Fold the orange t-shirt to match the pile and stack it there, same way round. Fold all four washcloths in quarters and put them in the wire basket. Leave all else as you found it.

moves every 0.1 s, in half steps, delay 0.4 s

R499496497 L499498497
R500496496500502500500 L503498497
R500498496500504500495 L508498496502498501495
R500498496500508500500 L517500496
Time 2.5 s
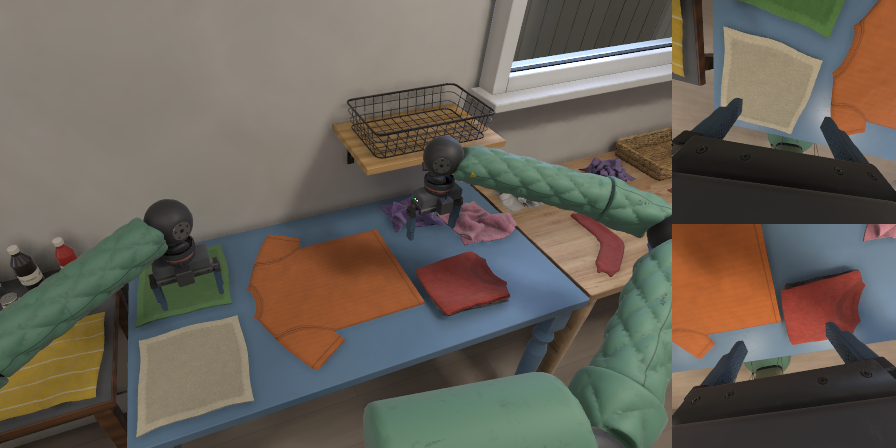C539 R560676462500600500592500539110e677641419 L422680411500600500592500539110e354644306

R498498493500514500495 L527502495504496501488
R496500488500522500500 L538506495505492504500
R497502486500528500493 L549508495505490504492
R496506488500532500500 L556512493507490505500
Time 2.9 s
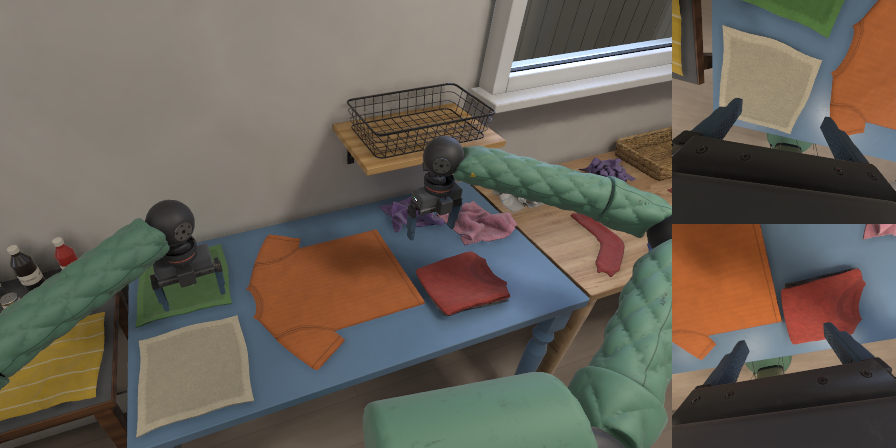C539 R560676461500600500593500537105e677641419 L423681411500600500592500540110e354644306

R494510487500534500492 L560516493507488505492e513492535
R495514485500536500500 L563518491507488505500e514490537
R495516485502538501494 L563520491507488505492e515492540
R495520485502538501500 L558522492509488505500
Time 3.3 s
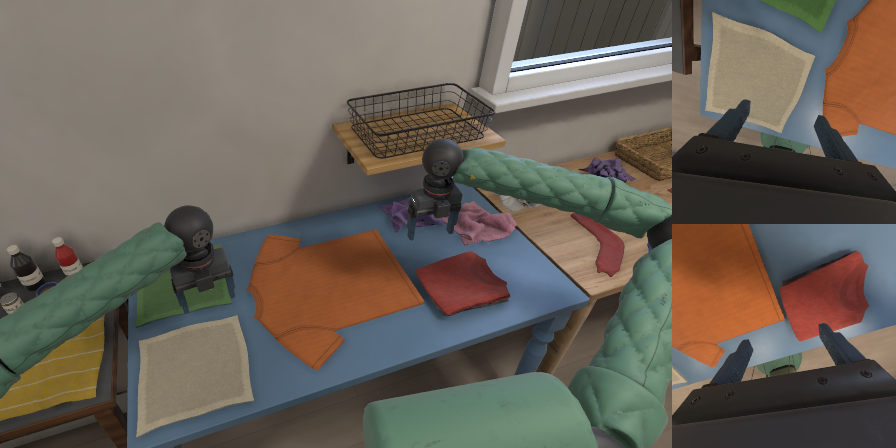C539 R559677460500600500598500521093e677641419 L432683410497600504589501545090e355643310

R495524485500538500492e494500504 L558524492509486505492
R496526488500536500500 L558526492509486505500
R496528488500536500494 L558528492507488503492
R495532490500538500500 L554528492507488503500
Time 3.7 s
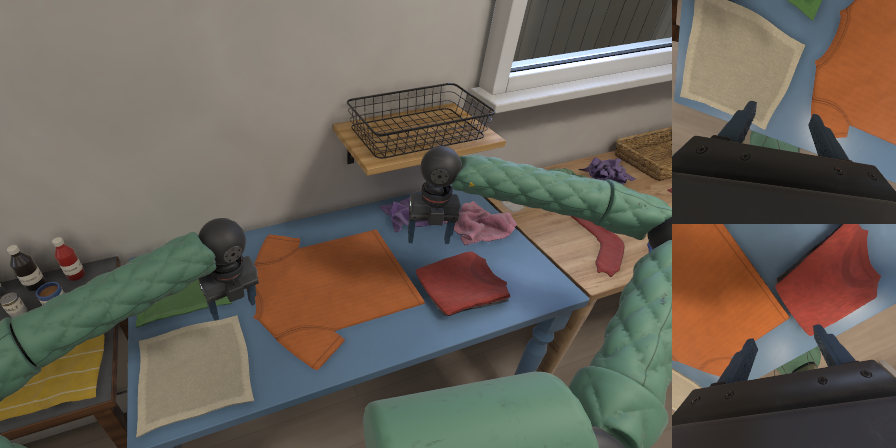C539 R558680457500600500600500494079e677641418 L445687409492599508585502553074e358640316

R493534489500538500493 L552528492507488505492
R496534488500538500500 L552530492509488505500e529496554
R498534489500536500492 L550530493509488505492e530494552
R495538490500536500500 L550532491509486505500
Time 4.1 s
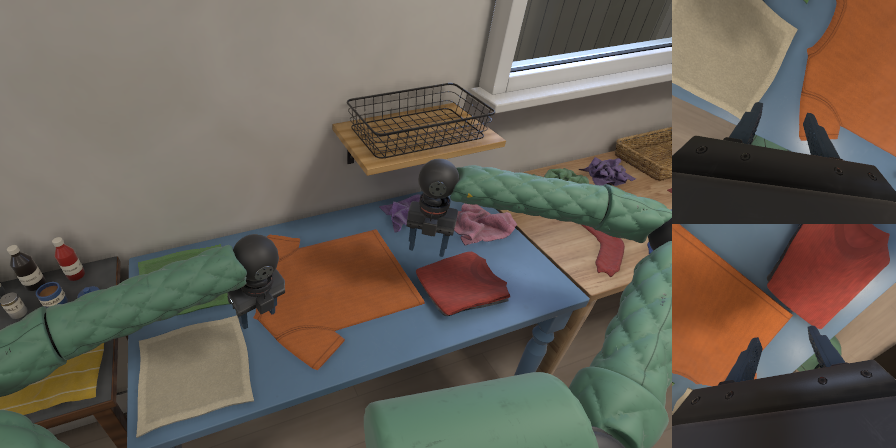C539 R557686455500600500595500470065e678642418 L456693407488598513580502560058e362639325

R495540492500538500494e493506508 L550532491507486505497
R495542492502538501500e493506508 L548534492507488505500
R496540492502536501494e493510508 L543536493505492504500
R497544490500536500500e492514510 L543540493506492502500
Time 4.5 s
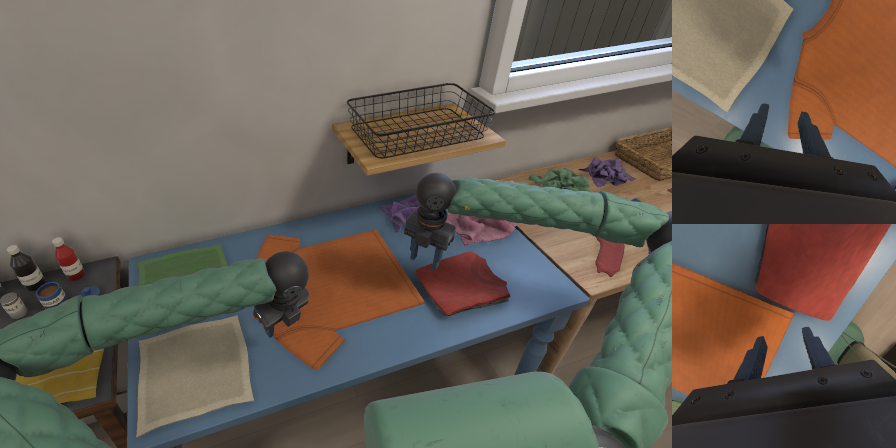C539 R556695453500600500581500442050e678644419 L469700406482597518573501568042e368637335

R498544493500536500500e492516510 L541540494504492501500
R498544493500532500500e492514510 L534538494503494503500
R498546495500528500497e492514510 L530536494503496503497
R498542495500524500500 L526530493501496503500
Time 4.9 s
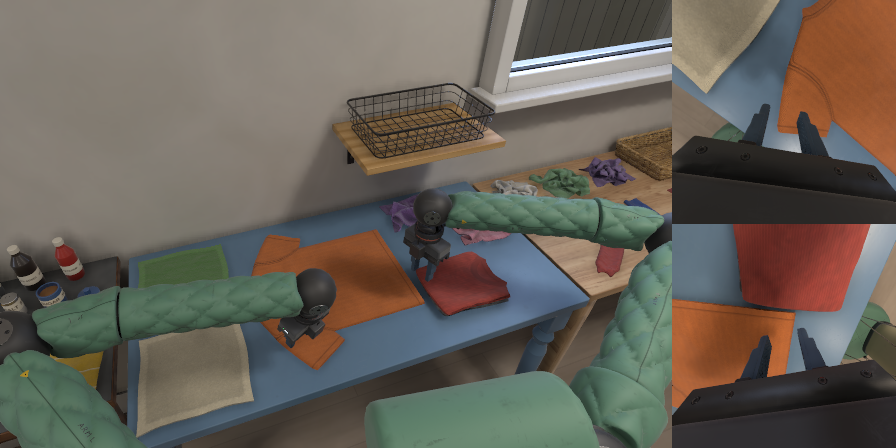C539 R556705452500600500562500421038e678646419 L479709405477595520567500574039e375637347

R498532495502518501500 L517522494502496501500
R498522495502512501500 L510514495
R499514497500508500500 L507508498
R499506497 L505504498500498500500
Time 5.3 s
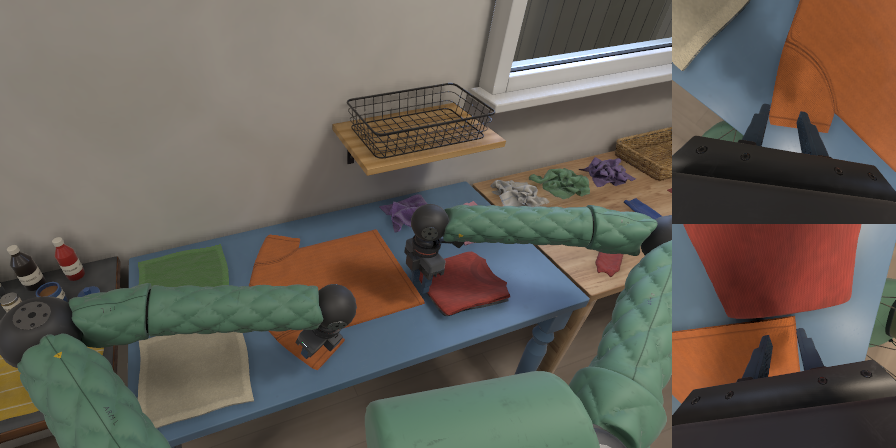C539 R556716451500600500542500409035e677648420 L487717404474594521564500577037e382640357

hold
L499498497
hold
hold
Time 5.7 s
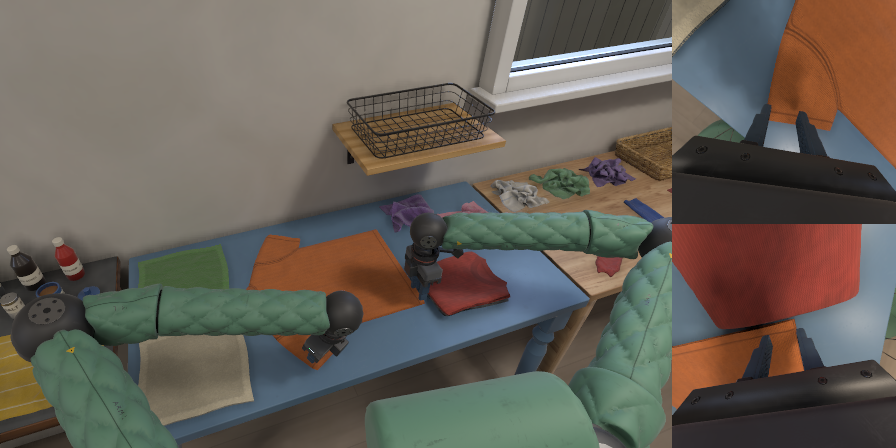C539 R555721451500600500534500406035e677651421 L489721404474594521562500578036e385642360

hold
hold
R499494497 L500496496
hold
R497494497
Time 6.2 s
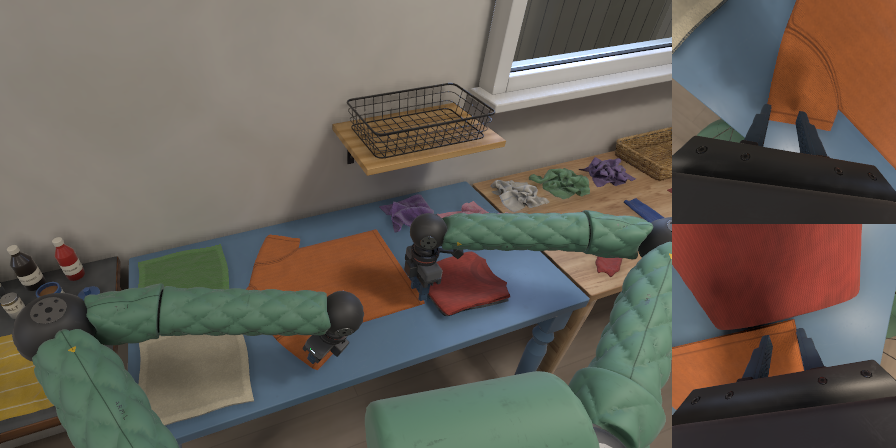C539 R555721451500600500534500406035e677651421 L489721404473594521562500579036e385642361

hold
R499496497
R501498498
R501508498 L499506497
R501518498 L498516495
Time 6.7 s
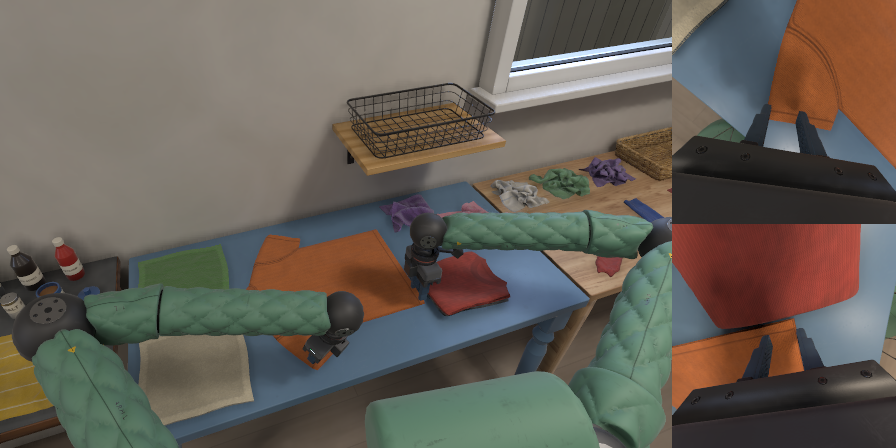C539 R555720451500600500534500406035e677651421 L489721403473594521562500579036e385642361

R499522497 L498520495
R500520496 L498518495
R500512496 L497510497
R501504498 L497504497
R501502498 L499502497
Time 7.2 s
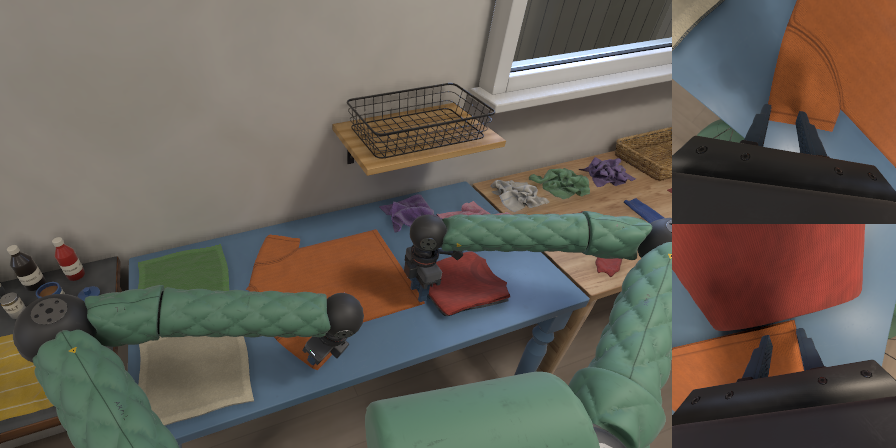C539 R555722451500600500534500406035e677651421 L489722403473594521562500578036e385643361

R499502497 L499502497
R499502497 L498502499
R498502499 L498502499
R499502497 L498502499
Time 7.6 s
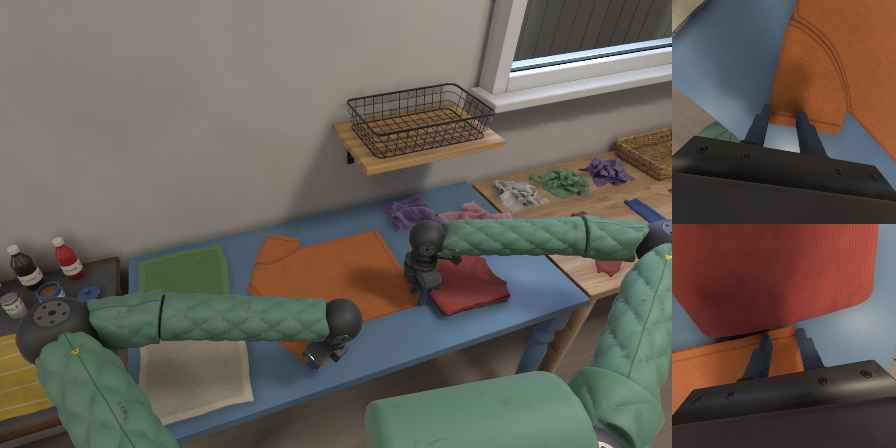C539 R555726450500600500534500406035e677653422 L489725403473594521562500578036e384646361

R499502497 L498502499
R499504497500500500497 L498502499
L498502499
hold
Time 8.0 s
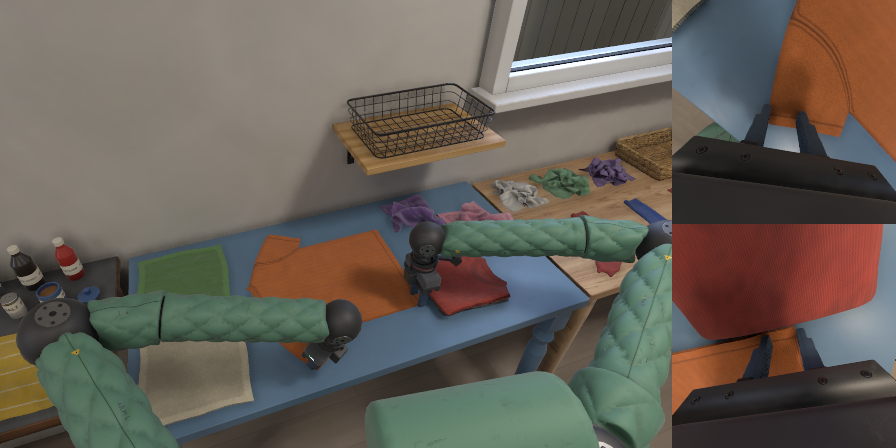C539 R555727451500600500534500406035e677653422 L488726403473594521562500578036e384646361

hold
hold
hold
hold
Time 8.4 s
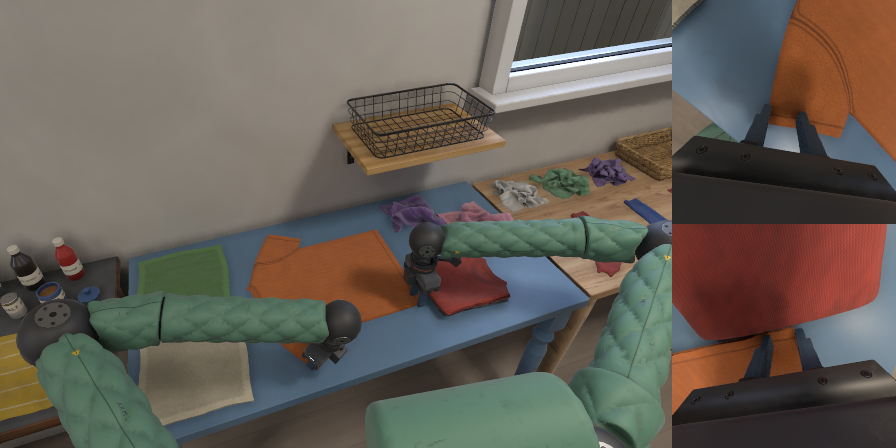C539 R555728451500600500534501406032e677654422 L488727403473594521562500578036e384647361

R501504498498500499495 L499504497500500500492
R500502500
R498502499500500500492 L498502499499500502490
R497502501 L498502499499500502494
R497502501498500499495 L497502497500500500490
R497502501
R497502501500500500495 L497502497500500500495
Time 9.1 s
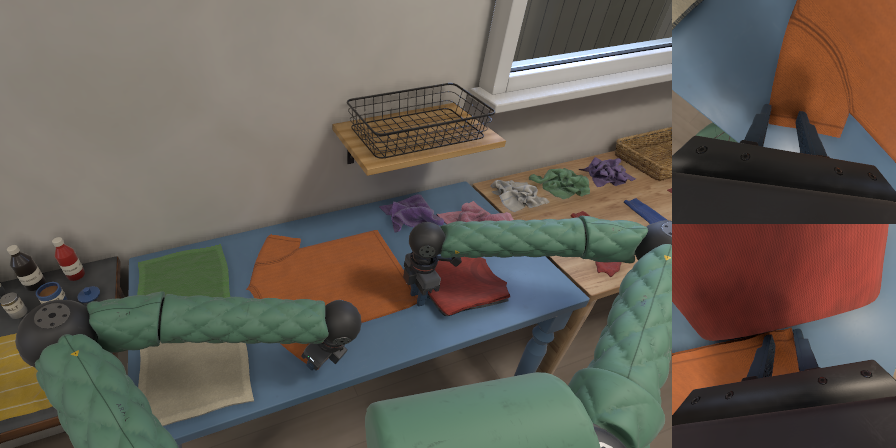C539 R555728451500600500534500406027e677654422 L488727403474594522562499578029e384647361

R499502502500500500500
R499502502500500500497 L499502497499500502496
R497502501
R497502501498500499495 L499504497500500500495
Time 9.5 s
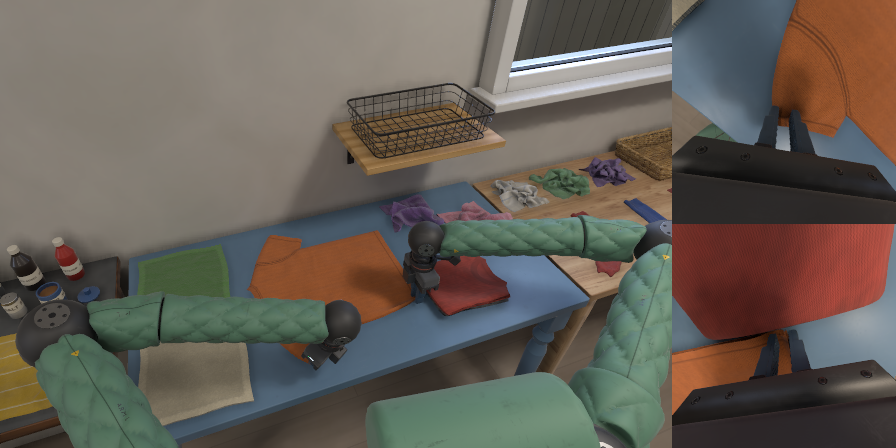C539 R555728452500600500534500406015e676654422 L488727403473594522562499578016e384647361

R497502501
R497502501 L499502497
hold
R500502500
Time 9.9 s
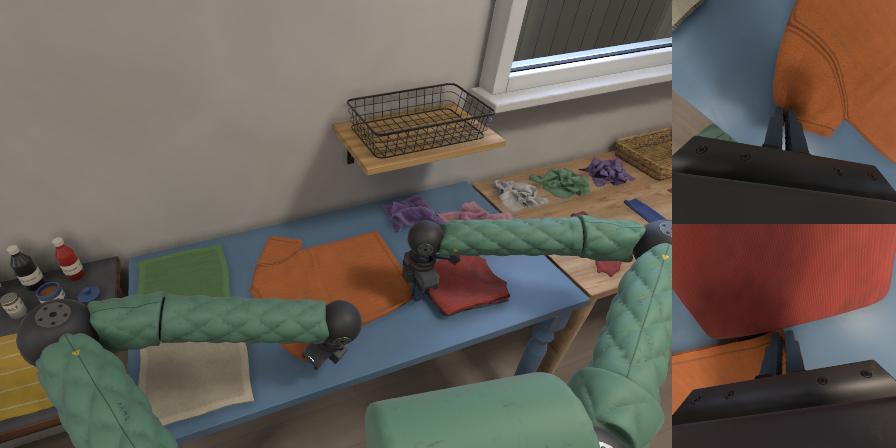C539 R555728453500600501534501406006e676654423 L488727403473594522562500578006e384647361

hold
hold
hold
L499504497
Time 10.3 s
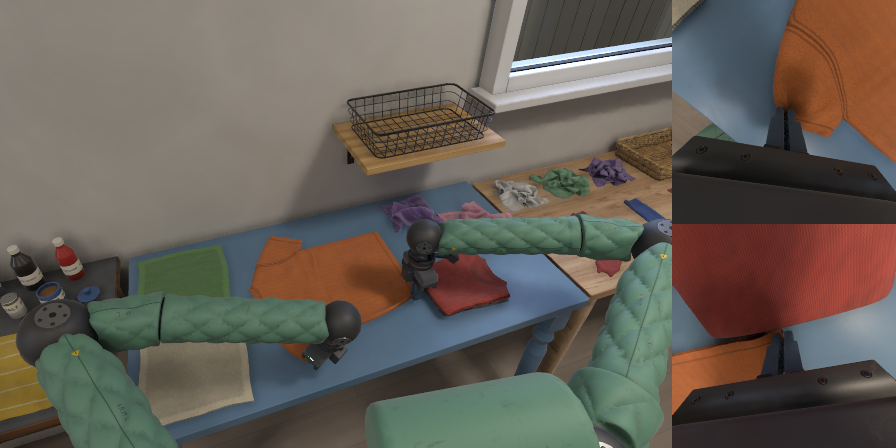C539 R554728453500600500534500406004e675653423 L488727403473594522562499578003e384647361

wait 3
L499500497498500499500
R501500498 L499498497
R501498498 L498492499498500499500
R501496498498500499500 L498484499496500499500
R498492499 L498476499494500498500
R498490499498500499500 L497470501494500498500
R498488499497500497500 L497464503494500498500
R498486499495500496500 L495460507493500497500
